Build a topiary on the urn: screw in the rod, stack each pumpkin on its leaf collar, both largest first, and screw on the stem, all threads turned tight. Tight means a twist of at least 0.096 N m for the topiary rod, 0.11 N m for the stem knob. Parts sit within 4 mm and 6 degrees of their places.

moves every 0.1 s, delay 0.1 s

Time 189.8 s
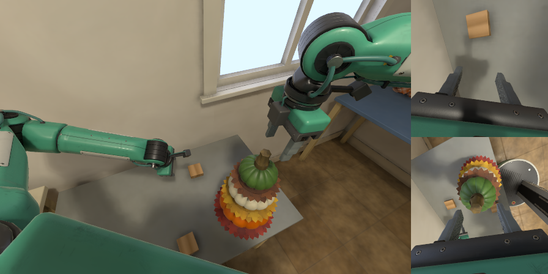C546 R543576315499600504520504402062e629516280 L464659354508593535499536407061e374574323

R546497472504500501500
R546504472504500501500
R537510476504500501500
R525515483503500500500
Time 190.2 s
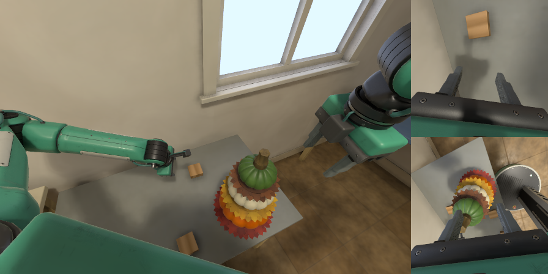C546 R562575304497599511520511403062e645522260 L464659355508593535499536407061e373574323

R514514490502500500500
R505507497
hold
R499499499
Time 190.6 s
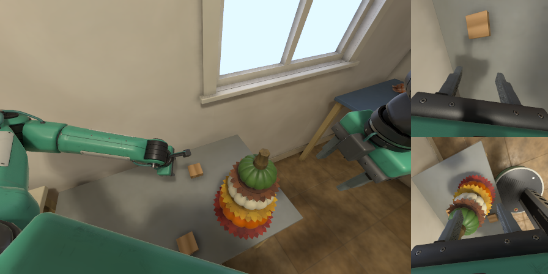C546 R567580301496599514520514403062e652528250 L464659355508593535499536407061e373574324

hold
hold
hold
hold
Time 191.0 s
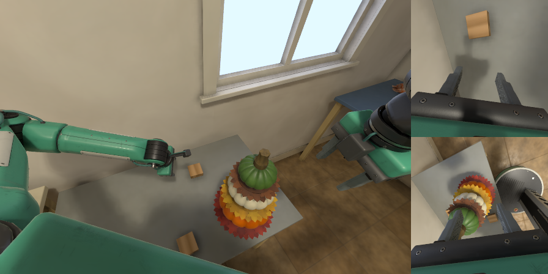C546 R567579301496599513520514403062e652528250 L464659355508593535499536407061e373574324

hold
hold
hold
hold
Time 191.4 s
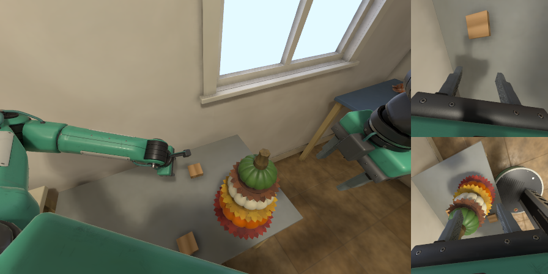C546 R567579301496599513520514403062e652528250 L464659355508593535499536407061e373574323

hold
hold
hold
hold
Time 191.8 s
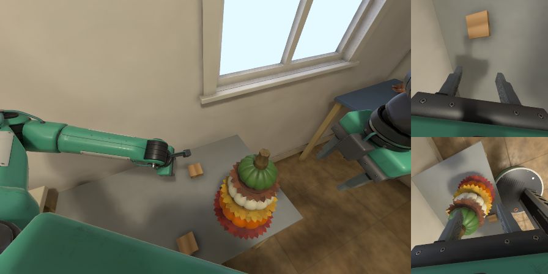C546 R567579301496599513520514403062e652528250 L464659355508593535499536407061e373574323

done
